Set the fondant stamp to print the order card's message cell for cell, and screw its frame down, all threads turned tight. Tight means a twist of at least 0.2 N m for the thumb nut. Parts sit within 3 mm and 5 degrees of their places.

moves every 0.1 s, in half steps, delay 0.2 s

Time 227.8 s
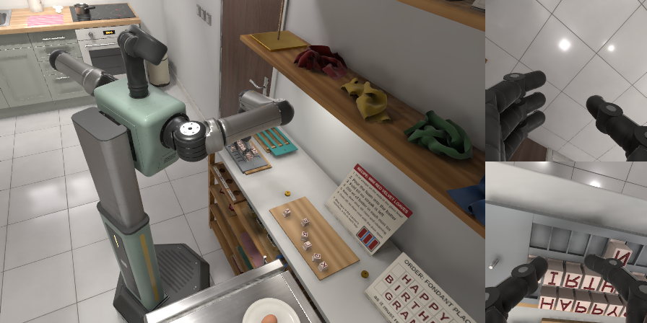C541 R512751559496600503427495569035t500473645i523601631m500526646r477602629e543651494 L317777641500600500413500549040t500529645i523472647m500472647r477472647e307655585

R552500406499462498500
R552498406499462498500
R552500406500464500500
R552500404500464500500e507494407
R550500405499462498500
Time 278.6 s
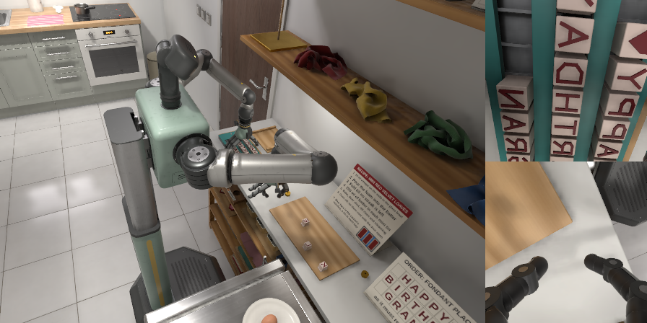C541 R546749483500600500400500495035t500473645i523602629m500526646r477598633e561648417 L514762580499600500590501543126t500591635i523411637m500411637r477411637e459655612

Rt500497501i500499501m500503501r500503498
Rt500486503i500492506m500514503r500497502
Rt500473504i500482512m500526503r500490507
Rt500460501i500476515m500540500r500481512
Rt500465498i500479512m500536497r500480511
Rr500484508
Rt500486496i500493503
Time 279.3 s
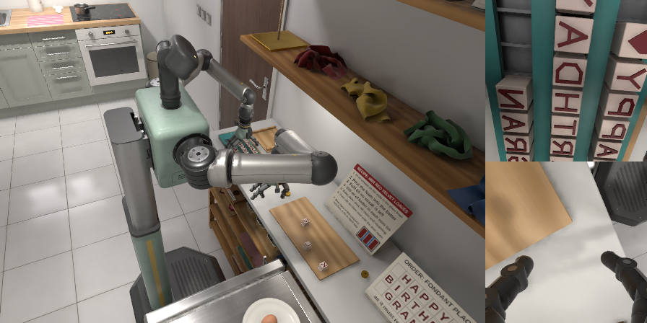C541 R546749483500600500400500495081t500451650i523587640m500550650r477590639e561648417 L514762580499600500590501543126t500591635i523411637m500411637r477411637e459655612

Rt500491497
hold
R504498493t500501499i500496500m500497500r500496500 L499496498
R515500481t500506500i500493500m500493500r500492500 L499494498
R530500467t500510500i500491500m500490500r500490500 L499486498
